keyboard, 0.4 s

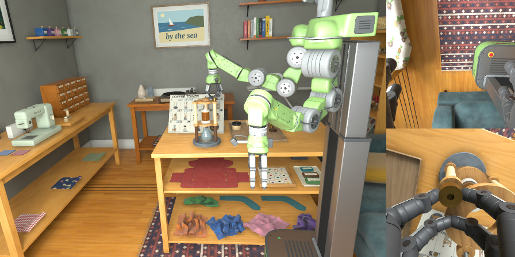R 112 372 1776, 0 100 0, -97 0 -23, 20, tips 18 -18 145, 18 19 145, -18 5 141, -18 -5 141. L 198 466 892, -1 100 0, 14 0 99, 126, tips 18 74 147, 18 -74 147, -18 -74 147, -18 74 147. Base. Camera 685, -2 31 95, 100 5 0

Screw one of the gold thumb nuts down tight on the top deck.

R> d14 s5 e49 x15
